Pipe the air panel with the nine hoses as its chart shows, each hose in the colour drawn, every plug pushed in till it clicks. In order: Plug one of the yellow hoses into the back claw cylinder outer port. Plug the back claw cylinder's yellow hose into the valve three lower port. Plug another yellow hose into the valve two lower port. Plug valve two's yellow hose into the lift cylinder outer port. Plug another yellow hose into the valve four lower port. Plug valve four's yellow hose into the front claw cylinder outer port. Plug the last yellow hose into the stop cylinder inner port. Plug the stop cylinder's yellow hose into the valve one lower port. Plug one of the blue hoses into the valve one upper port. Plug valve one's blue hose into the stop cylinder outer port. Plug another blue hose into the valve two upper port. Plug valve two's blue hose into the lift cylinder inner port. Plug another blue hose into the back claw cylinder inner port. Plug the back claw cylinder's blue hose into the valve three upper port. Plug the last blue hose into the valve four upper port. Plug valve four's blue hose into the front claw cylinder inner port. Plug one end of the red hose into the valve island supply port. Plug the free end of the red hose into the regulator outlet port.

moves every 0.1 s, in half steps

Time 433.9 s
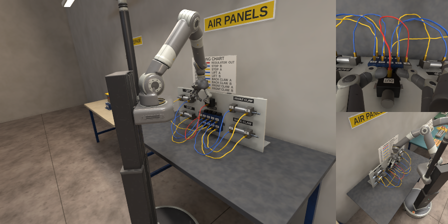C518 R557593589503600503440500580021t500477658i530625657m500521660r470624657e530462516

R444432493507500490500
R427428492509500489500
R418426490511500486500
R416428491511500486500
R416430489511500486500
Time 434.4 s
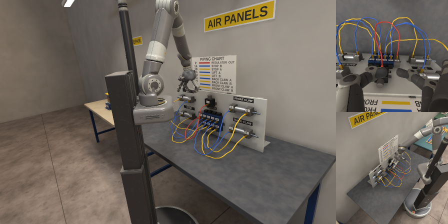C518 R536573587516598513440500580020t500477658i530625657m500521660r470624657e504445506

R418432488509500487500
R419434488507500490500
R420436490507500490500
R429442491506500492500
R438448493505500494500
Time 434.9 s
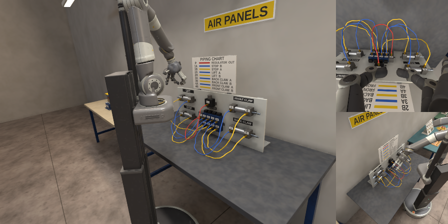C518 R515555585528594520440500580020t500477658i530625657m500521660r470624657e467439493

R460466497
R485488500
hold
hold
hold
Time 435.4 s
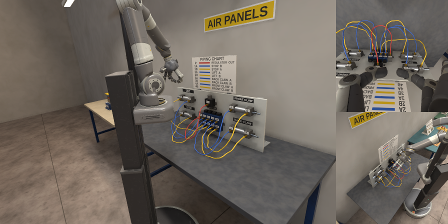C518 R511552585528594520440500580020t500477658i530625657m500521660r470624657e460440490

R498498499
hold
hold
hold
hold
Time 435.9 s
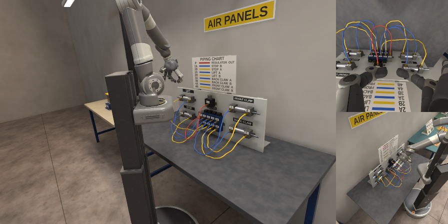C518 R511552585527594520440500580020t500477658i530625657m500521660r470624657e460440490

hold
hold
hold
hold
hold
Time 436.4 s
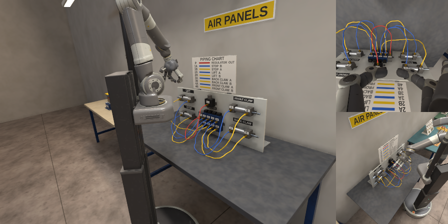C518 R511552585527594520440500580020t500477658i530625657m500521660r470624657e460440490

done
